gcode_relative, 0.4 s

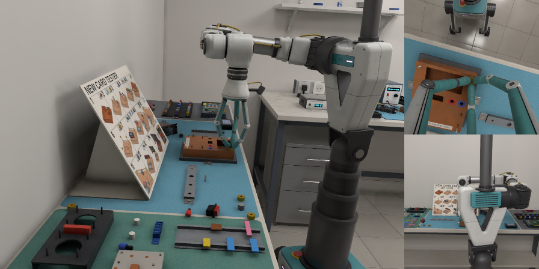R 435 28 58, -1 0 -100, 45 89 0, 5, tips 0 -9 200, 8 5 200, -8 4 200. Base. Camera 739 961 398, -21 -93 -31, -98 20 6

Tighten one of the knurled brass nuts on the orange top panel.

G91 G1 X0.6 Y0.1 Z-1.4 A-0.3 B-0.2 C-29.1 S4.2
M100 (index) -1.2 -1.1 0.0
M100 (middle) 1.1 -0.2 -0.3
